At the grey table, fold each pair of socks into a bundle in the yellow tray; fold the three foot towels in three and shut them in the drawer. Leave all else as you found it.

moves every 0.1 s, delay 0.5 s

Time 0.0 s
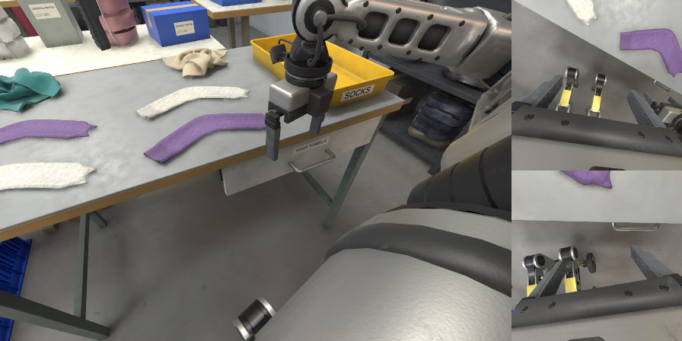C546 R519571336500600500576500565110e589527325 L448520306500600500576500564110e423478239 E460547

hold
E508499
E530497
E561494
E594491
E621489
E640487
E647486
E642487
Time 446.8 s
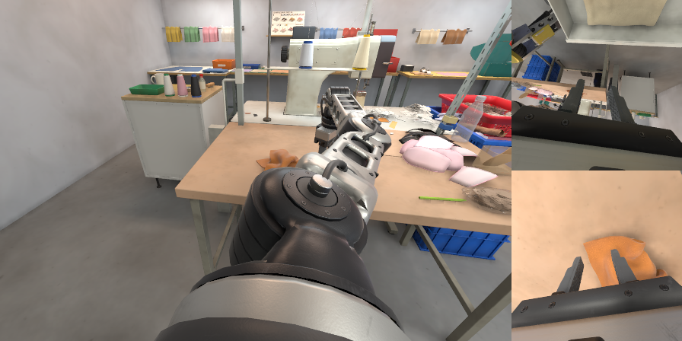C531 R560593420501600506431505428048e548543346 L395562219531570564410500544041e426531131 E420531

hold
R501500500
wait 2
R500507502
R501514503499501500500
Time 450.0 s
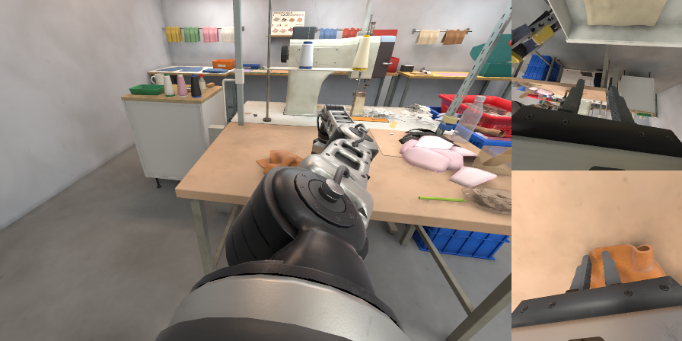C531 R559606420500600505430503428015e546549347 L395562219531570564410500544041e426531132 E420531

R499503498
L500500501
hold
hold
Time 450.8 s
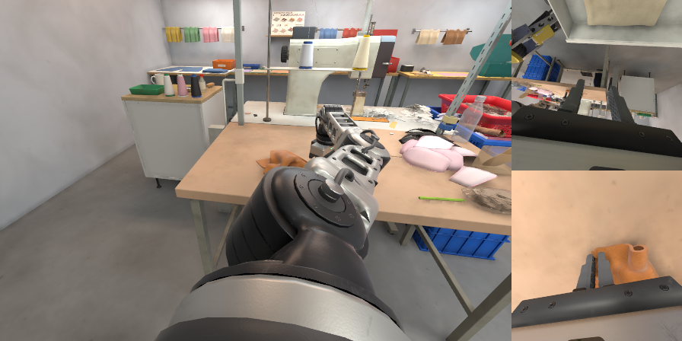C531 R557606418500600505430503428007e549550344 L395562220531570564410500544041e426531132 E420531

R491454496504497501500e511490493
R488456494503496501500e507493495
R481462492503492500500
R472468491503487499500e507489495
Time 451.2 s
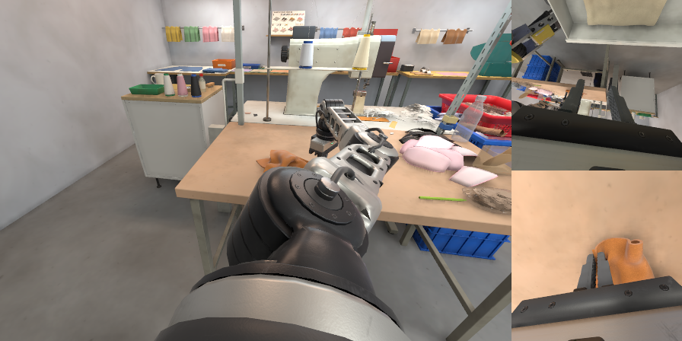C531 R556600417499600506431504428005e551549342 L395562220531570564410500544041e426531132 E420531

R465474489502485499500e508482494
R461479488501486499500e505480497
R458483489501487499500e502481500
R459486490501488500500e497487502
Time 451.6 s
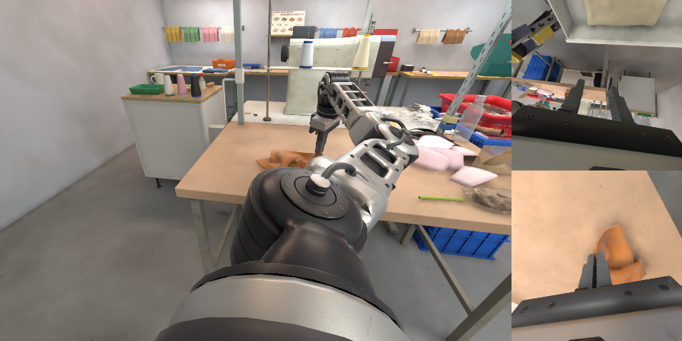C531 R551580415498599512435508424003e556545339 L395562220531570564410500544041e426531132 E420531

R475492493
R492498498500498501500
R499500500
hold
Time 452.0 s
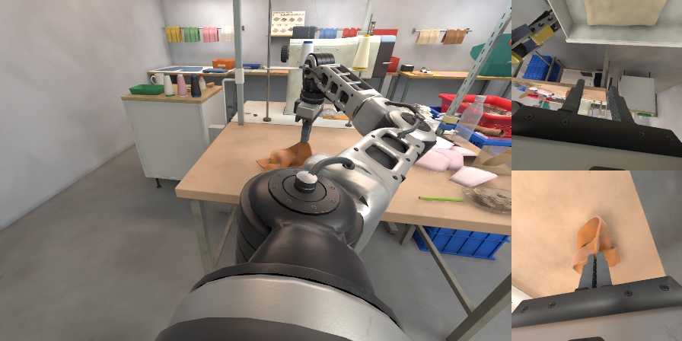C531 R533568410497599515455512411003e559536337 L395562220531570564410500544041e426531132 E420531

hold
R482493495501494499500e498492501 Le500499500
R463487490502488499500e495486504
R455487487502486499500
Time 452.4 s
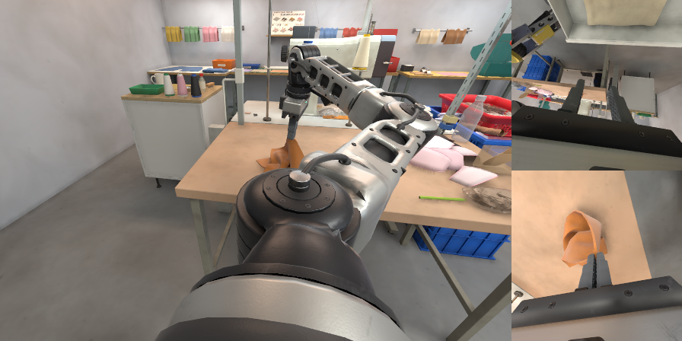C531 R526566408495599515460512409003e559535338 L395562220531570564410500544041e426531132 E420531

R455490486502487500500
R455492486501487500500
R455492487501486500500
R455494487501486500500e480502515
R455495486501487500500
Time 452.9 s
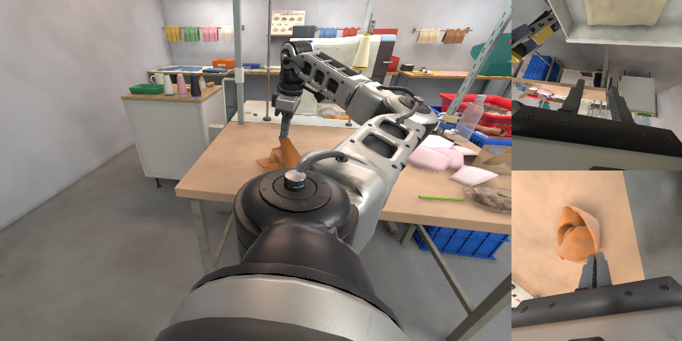C531 R519563406495599516469514406003e558531339 L395562220531570564410500544041e426531132 E420532

R454495486501487500500
R455494486501487500500
R455494485501487501500
R456495483501486501500
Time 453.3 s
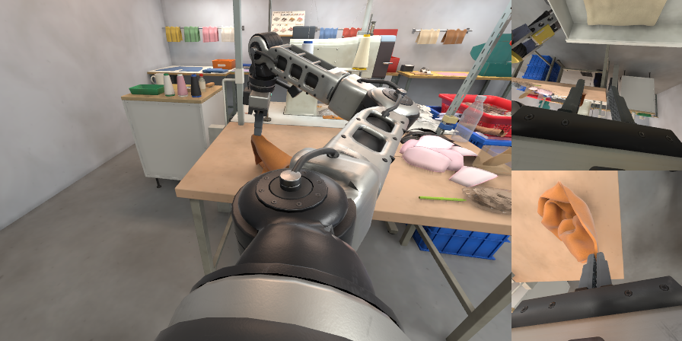C531 R499559400492598517488516402003e552530343 L395562220531570564410500544041e426531132 E420531

R457494481501486500500
R458493480501486500500
R459491478501486501500
R460490476502487501500
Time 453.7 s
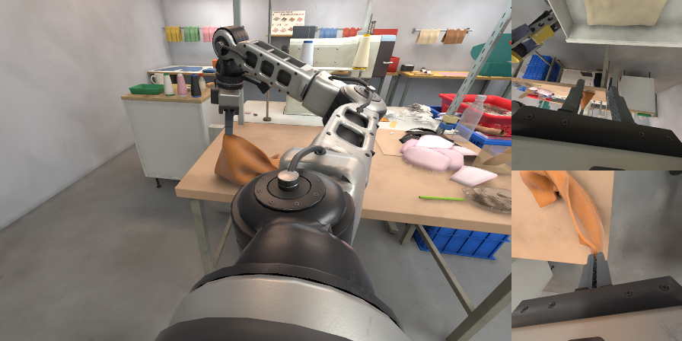C531 R479557394489598517508518402003e542530350 L395562220531570564410500544041e426531132 E420531

R461489474502488501500
R462489473502489502500
R464488472502489502500e467501502
R465487471502489501500e466499500
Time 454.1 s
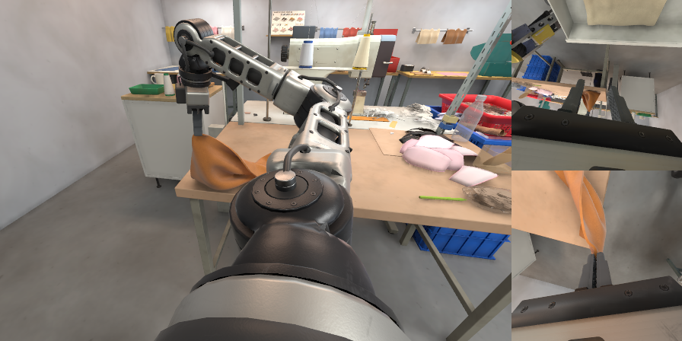C531 R457553384485598516531520407003e526532356 L395562220531570564410500544041e426531132 E420531

R466486470502489501500e464497499
R467485469501489501500e465496497
R470484467501488501500
R472483465502488502500e469489494
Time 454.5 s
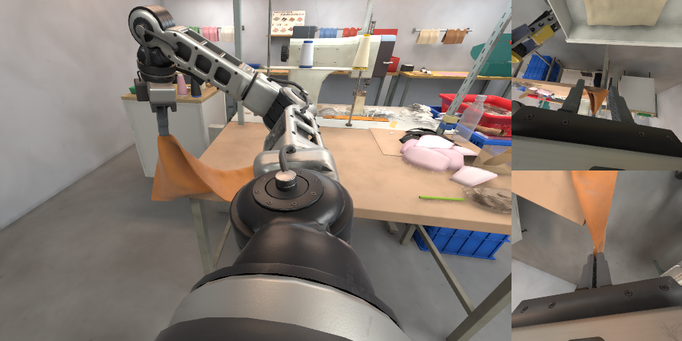C531 R440549373480597516546523414003e511533358 L395562220531570564410500544041e426530132 E420531

R476481464502488502500e478483494
R479479463502488502500e481478493
R483476463502488503500e484476492
R485473464503489505500e490474492
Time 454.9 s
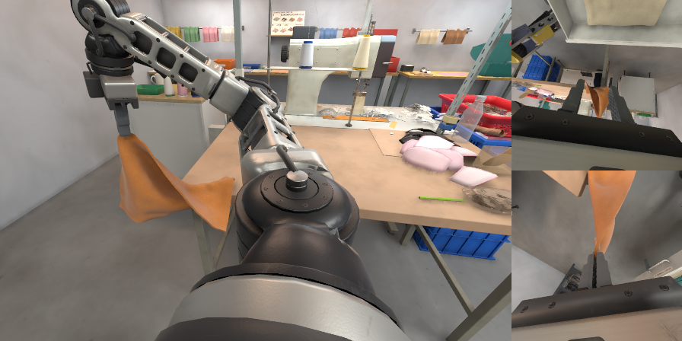C531 R426542359476596514560526424003e495532357 L395562220531570564410500544041e426531132 E420531

R487470466503490506500e488474490
R488468466503490505500e489474489
R489469466503490504500e490472487
R489468466503490505500e490472485
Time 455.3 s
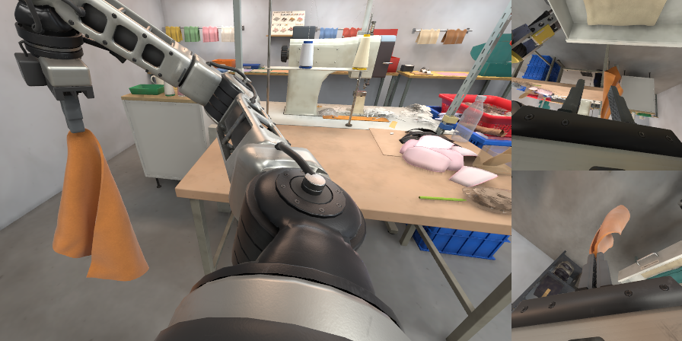C531 R415534343471595513572530437003e486523354 L395562220531570564410500544041e426531132 E420531

R490469465502490505500e488476484
R490470464502490505500e490475483
R491473461502490505500e491477482
R493477459502490505500e489481482
